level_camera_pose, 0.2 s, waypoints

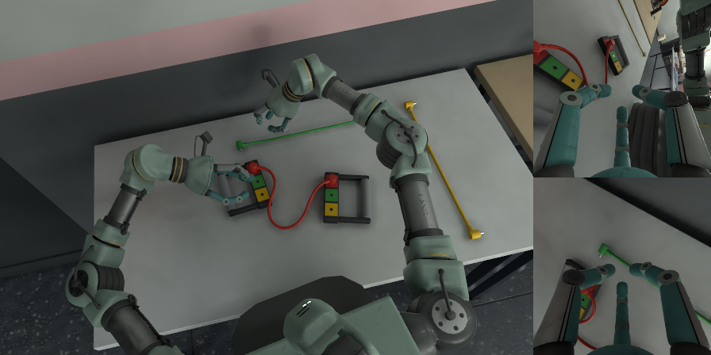R -61 944 733, -48 87 9, 86 45 23, 25, tips 0 -20 146, 18 10 147, -18 10 146. L -112 873 490, 88 47 2, 47 -88 6, 35, tips 0 25 146, 22 -13 146, -22 -12 147. Base. Camera 1044, -6 86 50, 100 7 0
R485736433452587509586545523025t500500500i500500500m500500500 L472718372588547502547412506035t500500500i500500500m500500500 B500500500

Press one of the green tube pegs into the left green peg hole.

L472718372588548502547412506035m501500499 B505510533
